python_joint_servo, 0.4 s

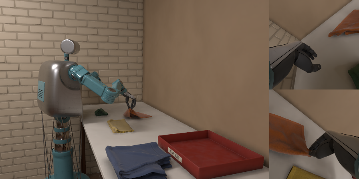R joints 39 57 -41 124 28 -95 77, 464 -323 112, 0 0 -100, 86 -51 0, 1, tips 14 36 125, 21 51 126, 5 53 125. L joints 78 32 -82 124 38 -95 85, 453 86 152, 0 0 -100, -100 0 0, 30, tips 15 -24 124, 21 -69 126, 4 -70 126. Torso joints 325. Base. Camera -593 -1804 520, 59 80 -14, 80 -59 1
right.servo_j([0.675, 0.993, -0.722, 2.163, 0.486, -1.652, 1.346])
right.gripper.move(0.001)
right.move_thumb(0.014, 0.036, 0.125)
right.move_index(0.021, 0.051, 0.126)
right.move_middle(0.005, 0.053, 0.125)
left.servo_j([1.354, 0.565, -1.429, 2.158, 0.669, -1.659, 1.483])
left.gripper.move(0.030)
left.move_thumb(0.015, -0.024, 0.124)
left.move_index(0.021, -0.069, 0.126)
left.move_middle(0.004, -0.070, 0.126)
torso.move(0.325)
base.move(0.000, 0.000, 0.000)

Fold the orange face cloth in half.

right.servo_j([0.760, 0.857, -0.778, 2.092, 0.448, -1.686, 1.274])
right.gripper.move(0.000)
right.move_thumb(0.019, 0.068, 0.110)
right.move_index(0.019, 0.029, 0.115)
right.move_middle(0.004, 0.045, 0.120)
left.servo_j([1.353, 0.568, -1.429, 2.159, 0.668, -1.657, 1.483])
left.move_index(0.021, -0.070, 0.126)
left.move_middle(0.004, -0.069, 0.126)
base.move(0.000, -0.001, -0.073)
